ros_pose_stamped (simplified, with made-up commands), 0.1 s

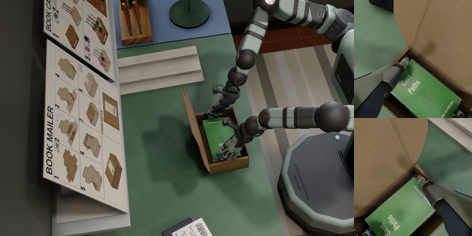R 573 -31 101, 26 78 -58, 27 -63 -73, 23, tips 47 87 63, 22 117 86, 3 128 87, -14 119 85. L 573 34 101, 22 -78 -58, -31 -62 72, 23, tips 46 -87 63, 22 -116 86, 3 -129 85, -15 -121 83. Base. Camera 833 936 1653, -6 -55 -83, -98 21 -7
right_pose: {position: {x: 0.5732, y: -0.0307, z: 0.1011}, orientation: {x: -0.885, y: -0.068, z: -0.180, w: 0.424}}
right_gripper: {position: 0.0227}
right_thumb: {thumb_x: 0.0468, thumb_y: 0.0871, thumb_z: 0.0628}
right_index: {index_x: 0.0221, index_y: 0.1166, index_z: 0.0856}
right_middle: {middle_x: 0.0031, middle_y: 0.1281, middle_z: 0.0869}
right_ring: {ring_x: -0.0136, ring_y: 0.1191, ring_z: 0.0854}
left_pose: {position: {x: 0.5725, y: 0.0336, z: 0.1015}, orientation: {x: 0.885, y: -0.091, z: 0.170, w: 0.425}}
left_gripper: {position: 0.0232}
left_thumb: {thumb_x: 0.0463, thumb_y: -0.0870, thumb_z: 0.0628}
left_index: {index_x: 0.0220, index_y: -0.1162, index_z: 0.0860}
left_middle: {middle_x: 0.0031, middle_y: -0.1293, middle_z: 0.0852}
left_ring: {ring_x: -0.0146, ring_y: -0.1208, ring_z: 0.0826}
base: {forward: 0.0000, left: 0.0000, turn_left: 0.000}

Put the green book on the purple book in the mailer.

right_pose: {position: {x: 0.5731, y: -0.0293, z: 0.1017}, orientation: {x: -0.883, y: -0.069, z: -0.180, w: 0.427}}
right_gripper: {position: 0.0219}
right_thumb: {thumb_x: 0.0467, thumb_y: 0.0866, thumb_z: 0.0632}
right_index: {index_x: 0.0221, index_y: 0.1166, index_z: 0.0851}
right_middle: {middle_x: 0.0037, middle_y: 0.1286, middle_z: 0.0857}
right_ring: {ring_x: -0.0134, ring_y: 0.1199, ring_z: 0.0842}
left_pose: {position: {x: 0.5723, y: 0.0330, z: 0.1019}, orientation: {x: 0.885, y: -0.091, z: 0.170, w: 0.424}}
left_gripper: {position: 0.0227}
left_thumb: {thumb_x: 0.0464, thumb_y: -0.0869, thumb_z: 0.0629}
left_index: {index_x: 0.0220, index_y: -0.1137, index_z: 0.0885}
left_middle: {middle_x: 0.0028, middle_y: -0.1310, middle_z: 0.0828}
left_ring: {ring_x: -0.0148, ring_y: -0.1213, ring_z: 0.0818}
base: {forward: 0.0000, left: -0.0002, turn_left: 0.000}
